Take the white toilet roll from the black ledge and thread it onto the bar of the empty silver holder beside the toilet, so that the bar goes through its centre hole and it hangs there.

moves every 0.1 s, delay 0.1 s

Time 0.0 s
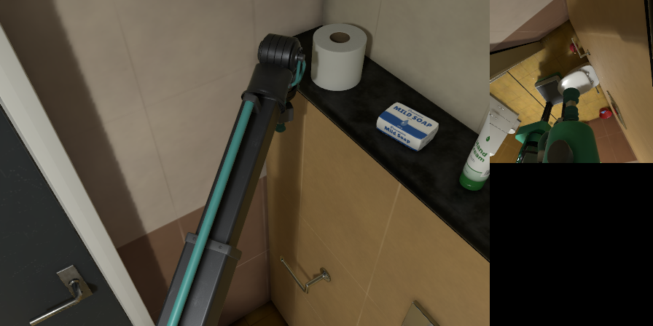C547 R508665430500600502597499526040e500628408

hold
R501498499502499499500
R502496498505496498500
R503493497508494496500
R504491496511492494500
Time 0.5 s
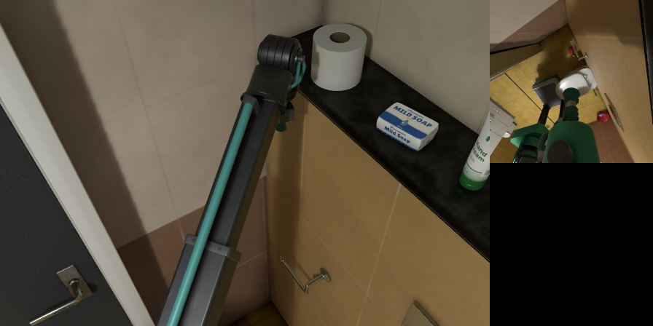C547 R509664429502600507596496529040e500627406

R504490496513490492500
R505489496513490491500
R505489496513490490500
R505489496512490490500
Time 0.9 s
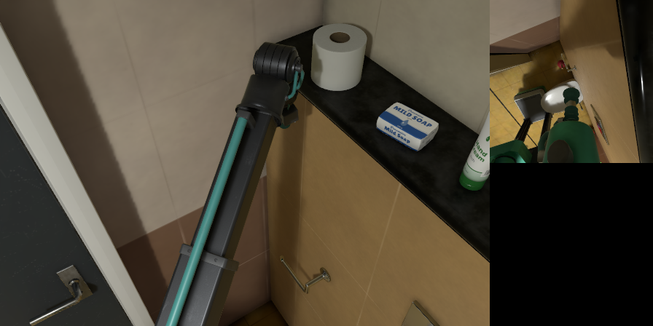C547 R511660428511596526590479539040e498625396

R505489496512490489500
R505489497512491489500
R506489497512491489500
R506489497511491488500
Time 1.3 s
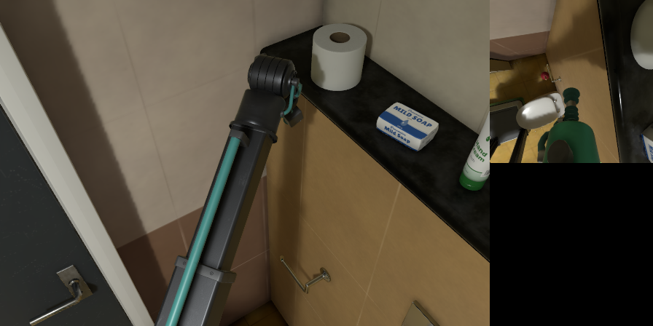C547 R513655426520587545579458546040e495625385

R506489497511492487500
R506490498511492487500
R507490498510493486500
R507489499510493486500
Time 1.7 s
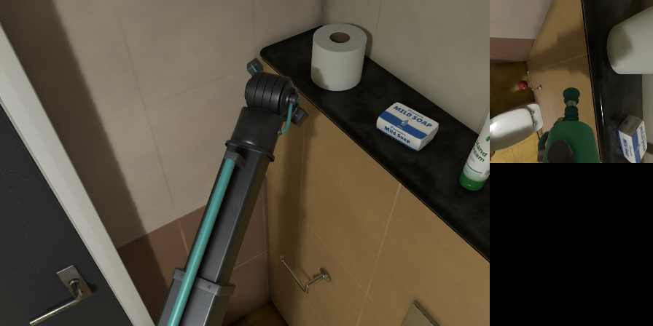C547 R516651425528574562563438546040e494627377

R506489500510494486500
R506490500510494485500
R507490501509494484500
R508490501509495484500
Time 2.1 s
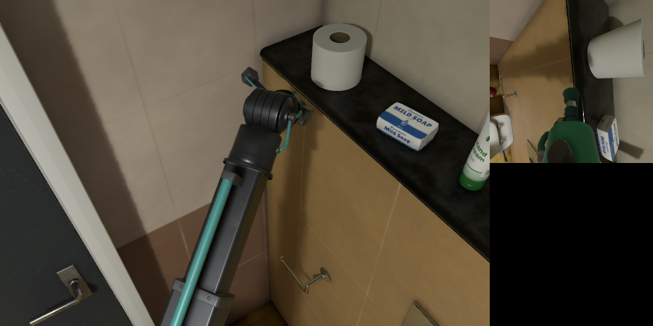C547 R519646425535556575543419540040e493631370

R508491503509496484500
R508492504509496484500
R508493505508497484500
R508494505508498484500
